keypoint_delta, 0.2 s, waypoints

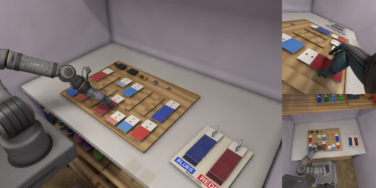R -179 613 725, 30 90 32, 75 -1 -66, 43, tips 12 1 105, 12 77 105, 5 36 62. Base. Camera 651, -2 62 79, 100 4 0

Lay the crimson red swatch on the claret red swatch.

R500512500496501503503500497t500500500i500500500m500500500 B500500500
